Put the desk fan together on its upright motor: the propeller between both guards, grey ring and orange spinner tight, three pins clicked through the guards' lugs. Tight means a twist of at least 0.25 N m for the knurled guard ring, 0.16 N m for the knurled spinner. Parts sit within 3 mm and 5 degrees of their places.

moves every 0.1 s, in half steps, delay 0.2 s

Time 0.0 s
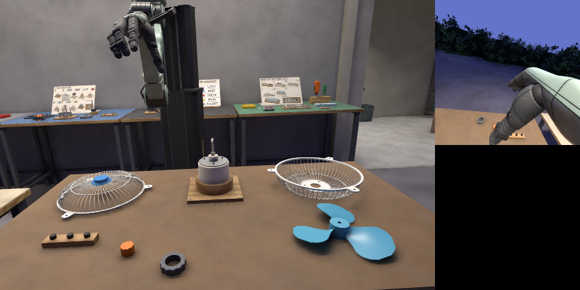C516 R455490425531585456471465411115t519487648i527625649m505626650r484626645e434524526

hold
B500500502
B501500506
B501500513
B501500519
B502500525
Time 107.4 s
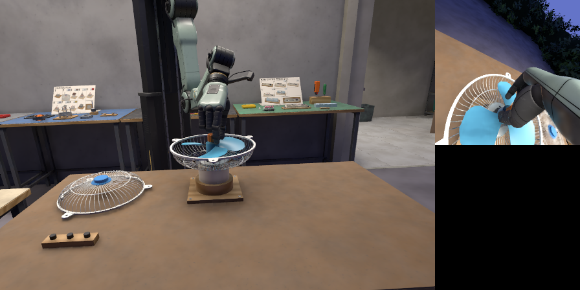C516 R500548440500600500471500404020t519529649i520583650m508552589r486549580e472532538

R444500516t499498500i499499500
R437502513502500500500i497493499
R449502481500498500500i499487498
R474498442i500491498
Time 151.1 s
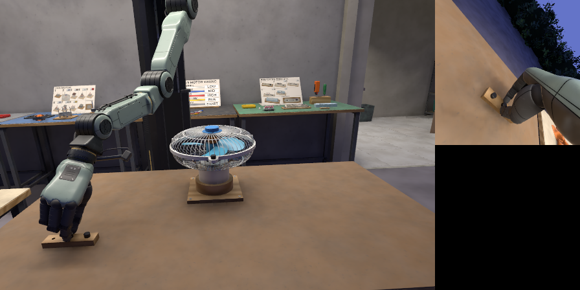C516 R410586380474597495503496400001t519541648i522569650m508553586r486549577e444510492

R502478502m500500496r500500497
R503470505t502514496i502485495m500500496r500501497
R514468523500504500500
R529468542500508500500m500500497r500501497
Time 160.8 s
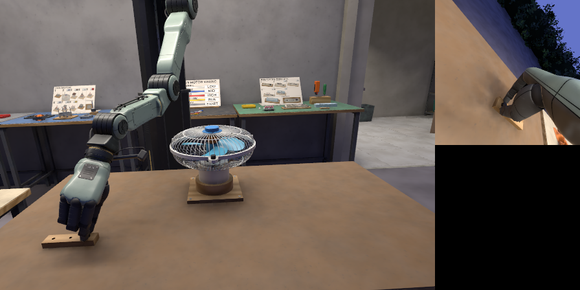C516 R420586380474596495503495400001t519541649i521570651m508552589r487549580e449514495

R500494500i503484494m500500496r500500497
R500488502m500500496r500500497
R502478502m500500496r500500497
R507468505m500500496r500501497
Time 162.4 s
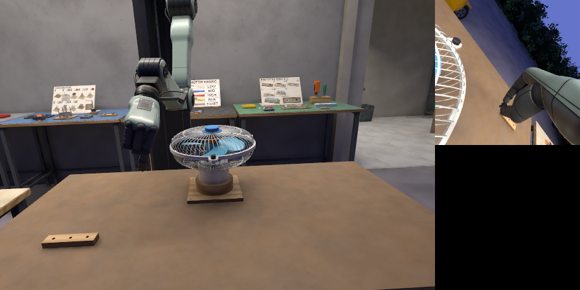C516 R452551405475596490519495402000t519542648i522569650m508554576r487551568e461528519

R570436553502490498500
R571440556502490500500
R573446556504490501500
R577456559504490499500
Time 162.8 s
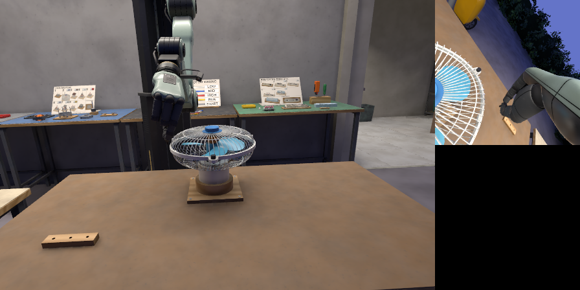C516 R467536417476596488527494404000t519542648i522569650m508554576r487551568e465529523

R580466561502490498500
R584474564502488500500
R586482566502488500500t503516495r500501499
R588492565502488498500
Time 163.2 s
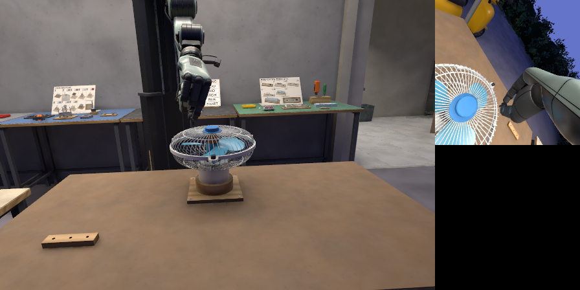C516 R484527431477596486534495406000t519542648i522569650m508554576r487551568e469530527

R588500565502488498500
R586510566502486498500
R586518566500486498500
R584524564500488500500
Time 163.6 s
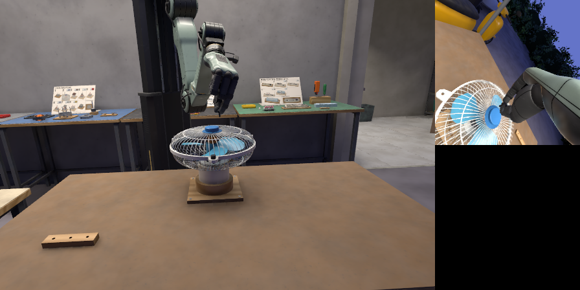C516 R503526445478596485543495410000t520542648i522569650m508554576r486552567e473532533

R578532561502490500500
R566552551502490498500
R548560537500492498500
R525548519
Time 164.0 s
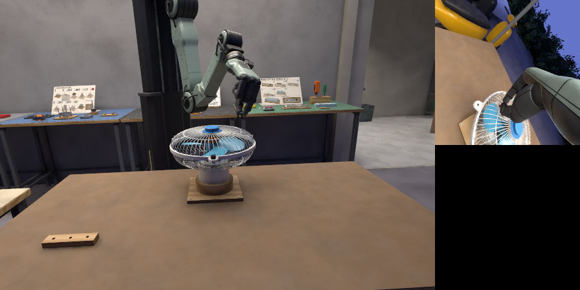C516 R521532459479596483550496414000t520542648i522569650m508554576r486552567e474533542

R505528505
R500514500
hold
hold
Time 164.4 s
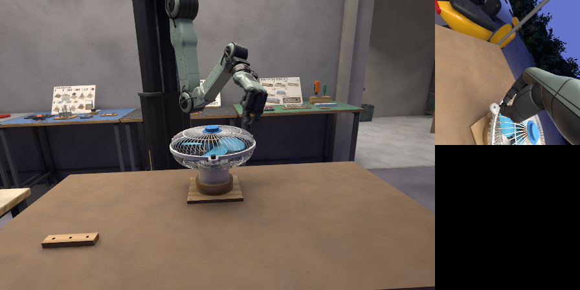C516 R526541463479596482552496415000t520542648i522569650m508554576r486552567e470534549

hold
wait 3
R498502500
R498506500
R500516500
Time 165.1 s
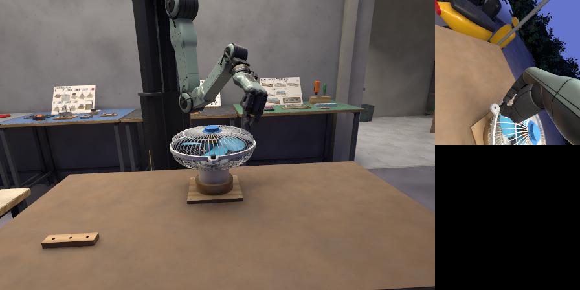C516 R526542463480596482552495415000t520542648i522569650m508554576r486552567e469534549

R500524500
R500522500
R500514500
R500510500
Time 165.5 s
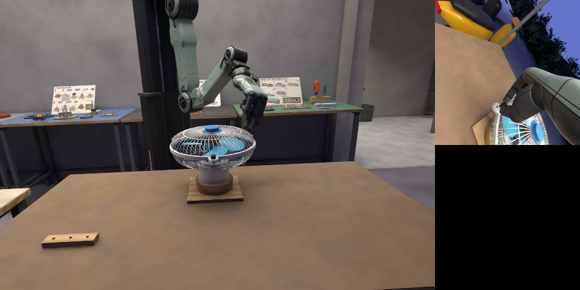C516 R526545463480596482553495415000t520542648i522569650m508554576r486552567e468534551

R500512502
R500510502
R500508502
R500508502
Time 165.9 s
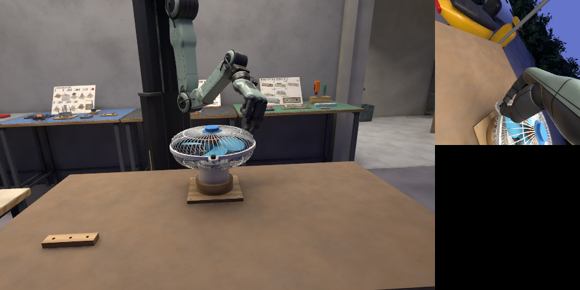C516 R526547463480596482552495415000t520542648i522569650m508554576r486552567e467534552

hold
hold
hold
R498510502t503521492i503479491
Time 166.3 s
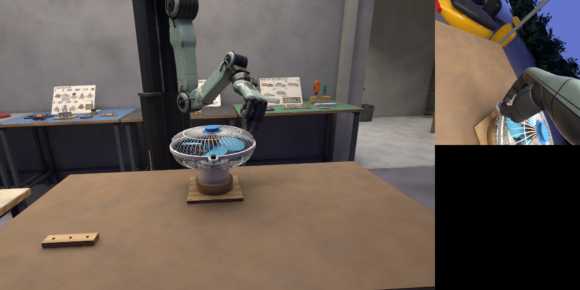C516 R526548463480596482552495415000t520542648i522569650m508554576r486552567e467534552

R498514502t504523492i504477491
R498516502
R500518502i503476490
hold
